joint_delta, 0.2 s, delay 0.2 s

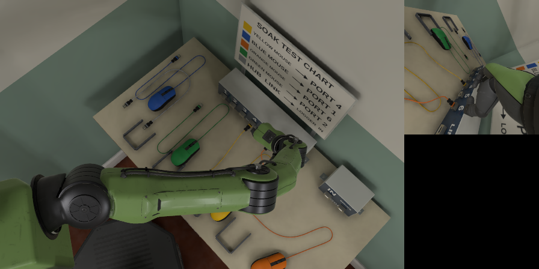R joints -51 73 58 37 35, 225 -656 150, 17 -31 -94, 84 54 -2, 13, tips 17 27 106, 18 67 108, 6 43 74, -10 40 66. Torso joints 890. Base. Camera -136 -347 1376, 34 -8 -94, -27 -96 -1

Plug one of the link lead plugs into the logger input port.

R501500500500500501t500500500i500500500m500500500r500500500 B536500504
